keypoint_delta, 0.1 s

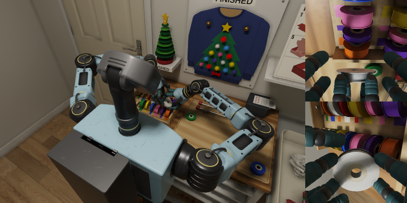R 62 674 753, -62 71 34, 62 71 -35, 41, tips 19 -29 130, 19 29 131, -19 30 131, -19 -29 131. L 32 663 770, 28 95 -16, 48 1 88, 65, tips 19 40 131, 19 -41 131, -19 -42 131, -19 43 131. Base. Camera 802, -3 66 75, 100 4 0

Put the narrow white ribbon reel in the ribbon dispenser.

R500500500509511495491490505t499512497i500479494m500480494r500522493 L502515497499498492508500508t500496500i500505500m500504500r500496500 B500500500
